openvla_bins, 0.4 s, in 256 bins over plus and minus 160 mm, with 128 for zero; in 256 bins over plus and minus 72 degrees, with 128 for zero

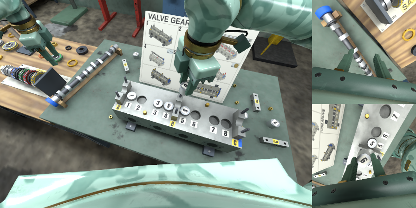R 88 -54 367, 0 49 87, 27 84 -47, 34. L -430 -196 532, 0 49 87, -27 -84 47, 50. Base. Head -3 61. Camera 520, 0 -49 -87

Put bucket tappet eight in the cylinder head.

128 128 128 128 128 128 55 128 128 128 128 128 128 115 133 148 111 128 128
